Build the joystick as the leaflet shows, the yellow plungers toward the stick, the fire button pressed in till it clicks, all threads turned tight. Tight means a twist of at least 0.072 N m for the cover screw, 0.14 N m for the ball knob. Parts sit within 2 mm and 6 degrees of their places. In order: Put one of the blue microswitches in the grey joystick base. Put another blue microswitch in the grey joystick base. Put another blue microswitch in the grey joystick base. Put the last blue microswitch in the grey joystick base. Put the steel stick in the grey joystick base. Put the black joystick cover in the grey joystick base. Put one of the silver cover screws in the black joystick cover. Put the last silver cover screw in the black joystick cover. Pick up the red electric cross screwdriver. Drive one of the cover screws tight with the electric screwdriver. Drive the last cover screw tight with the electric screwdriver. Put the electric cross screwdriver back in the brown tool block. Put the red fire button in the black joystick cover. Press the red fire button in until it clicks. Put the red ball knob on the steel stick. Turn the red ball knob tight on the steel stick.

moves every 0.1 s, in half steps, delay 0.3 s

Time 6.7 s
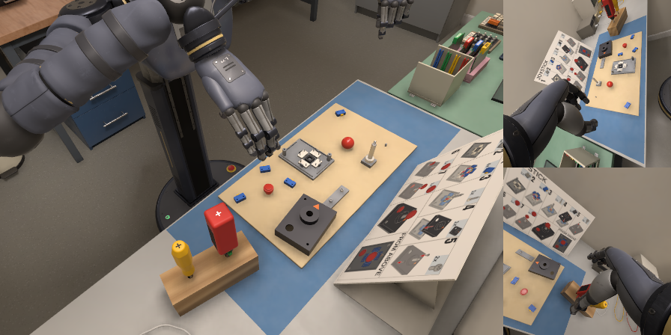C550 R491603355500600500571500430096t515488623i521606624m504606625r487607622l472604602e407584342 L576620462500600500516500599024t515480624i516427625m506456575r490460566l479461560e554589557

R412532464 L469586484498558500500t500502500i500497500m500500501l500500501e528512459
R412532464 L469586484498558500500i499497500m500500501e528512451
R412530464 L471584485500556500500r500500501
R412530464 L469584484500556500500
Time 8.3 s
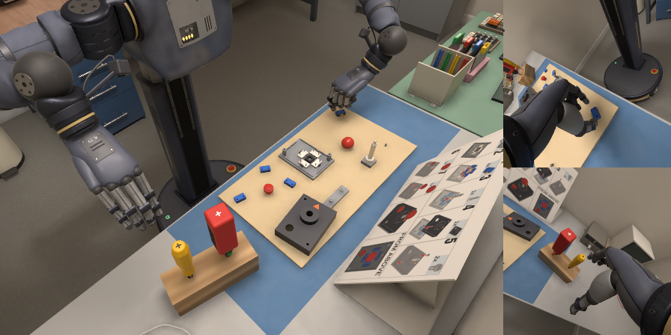C550 R446619335500600500571500430096t515488623i521606624m504606625r487607622l472604602e351588367 L559673453500600500595500531021t515478624i515428625m506456575r490460566l478461559e567603530

L500524500
hold
hold
hold
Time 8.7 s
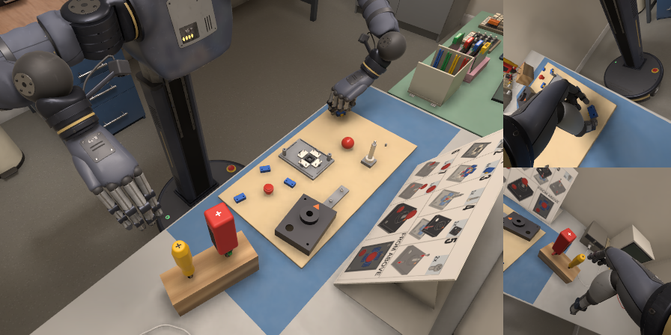C550 R446619335500600500571500430096t515488623i521606624m504606625r487607622l472604602e351588368 L559678453499600499595501531021t515478624i515428625m506456575r490460566l478461559e567605529

Lt500497500i500503500
L500502500t500496500i500504500
hold
Lt500497500i500504500
Lt500496500i500504500
Li500504500
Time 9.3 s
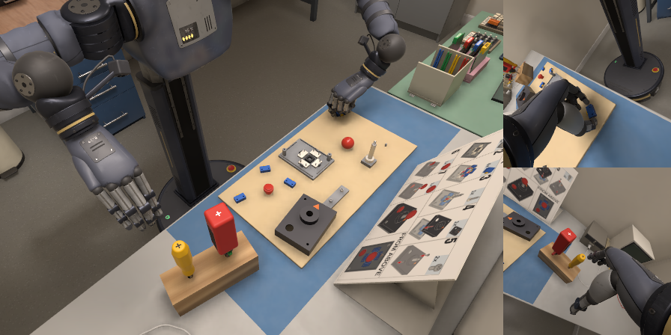C550 R446619335500600500571500430096t515488623i521606624m504606625r487607622l472604602e351588368 L559679453500600499595501531019t515477624i515430625m506456575r490460566l478461559e567605529

Lt500495500i500504500
Li500504500
Lt500497500i500502500
Lt500491498i501507498m500500499r500500499
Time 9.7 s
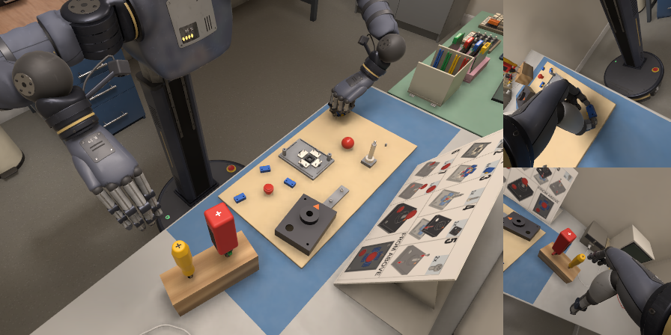C550 R445619335500600500571500430096t515488623i521606624m504606625r487607622l472604602e351588368 L559679453500600499595500531016t515476625i515434625m506456575r490460566l478461559e567605529

Lt501483495i502515495m500500497r500500497l501500497
Lt501477493i503520493
L498498500t502478493m500500497r500500497
L494482496500498500500t502478493m500500497r500500497l501500498e502488500
L487468483500494500500i503520493m500500497r500500497l501500498e504482496
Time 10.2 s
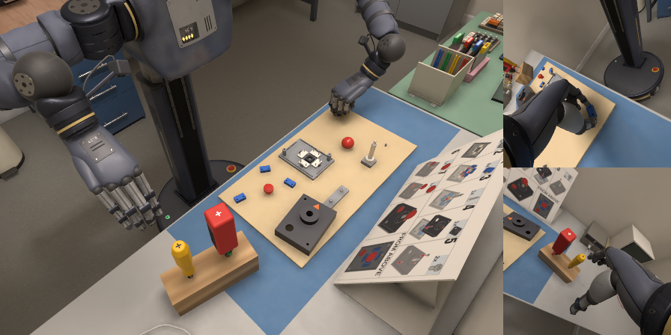C550 R446619335500600500571500430096t515488623i521606624m504606625r487607622l472604602e351588368 L559679453500600499595500531013t515474624i515436625m506456573r490460565l479461558e567605529

L470470458500488500500t502479494m500500497r500500497l500500498
L451480437500480500500m500500497r500500497l500500498
L444484427500476500500
L442486423500476500500m500500497r500499497l500499498
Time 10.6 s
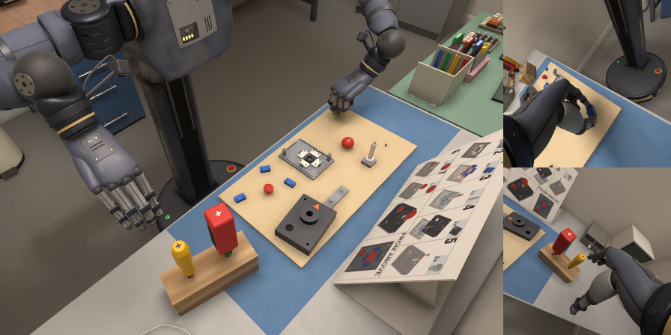C550 R446619335500600500571500430096t515488623i521606624m504606625r487607622l472604602e351588368 L557674450500600499594500535012t515473624i515436625m506456569r491460561l480461555e568603529

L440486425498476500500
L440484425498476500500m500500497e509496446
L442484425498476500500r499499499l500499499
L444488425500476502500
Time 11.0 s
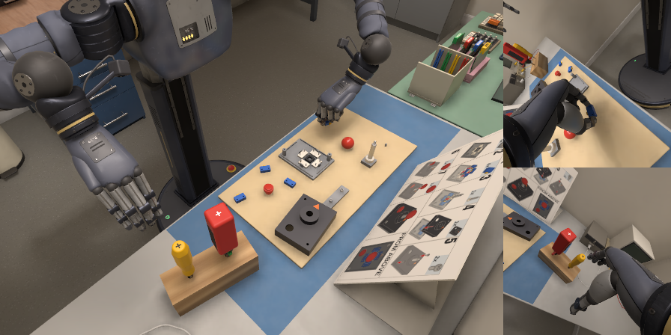C550 R446619335500600500571500430096t515488623i521606624m504606625r487607622l472604602e351588368 L546671435500600500588500548012t515473624i515436625m507456567r491460559l479461553e570605520

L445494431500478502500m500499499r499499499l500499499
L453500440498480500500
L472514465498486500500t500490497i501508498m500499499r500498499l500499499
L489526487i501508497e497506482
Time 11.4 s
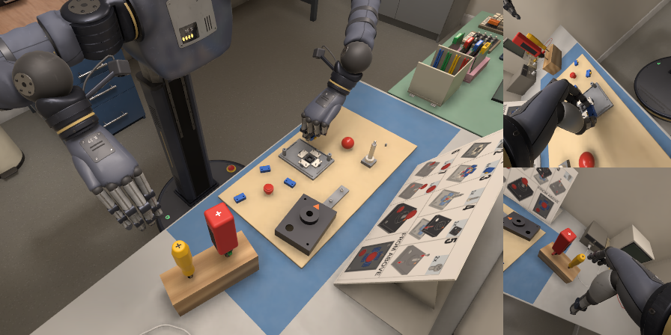C550 R445619335500600500571500430096t515488623i521606624m504606625r487607622l472604602e351588367 L532668416499600500576501565002t516467623i516443623m507456564r490459557l478459552e571605507

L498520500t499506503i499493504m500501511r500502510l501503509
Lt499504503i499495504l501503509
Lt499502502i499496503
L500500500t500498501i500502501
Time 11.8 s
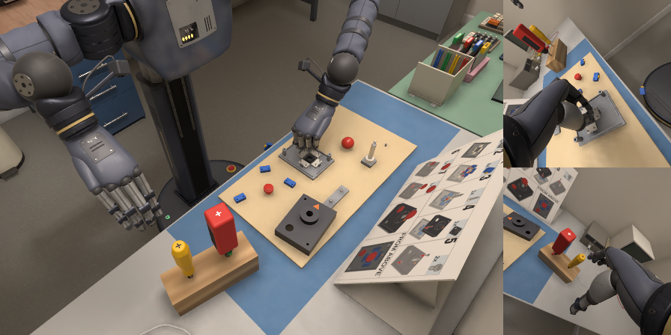C550 R445619335500600500571500430096t515488623i521606624m504606625r487607622l472604602e351588368 L526671409500600499570501571000t516460621i517449622m507455563r490457556l478458551e571606498

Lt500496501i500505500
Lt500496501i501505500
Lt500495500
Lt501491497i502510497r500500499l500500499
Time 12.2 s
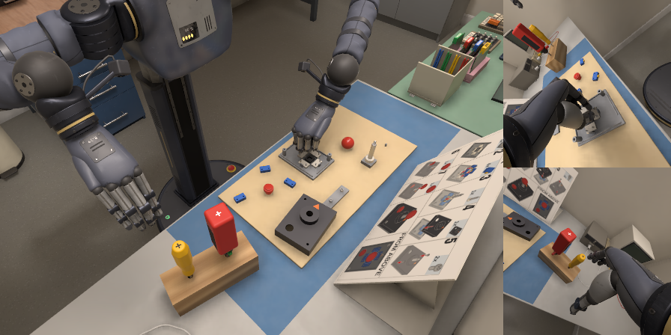C550 R445619335500600500571500430096t515488623i521606624m504606625r487607622l472604602e351588368 L526672410500600499570501571000t515462624i516445626m507456574r490460566l479461560e571606498

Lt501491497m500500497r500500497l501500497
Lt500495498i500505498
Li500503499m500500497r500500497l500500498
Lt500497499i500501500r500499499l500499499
